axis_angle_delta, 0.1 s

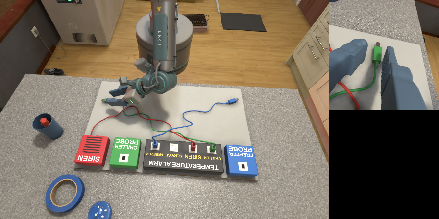R 571 -100 971, 0 -85 -53, -100 -2 2, 27. Base. Camera 974 191 1574, -53 -10 -85, -20 98 1

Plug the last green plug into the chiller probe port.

position: 0.0 -0.1 -0.1; rotation: 0.02 0.05 1.00 1.0
base: 0.0 0.0 0.0
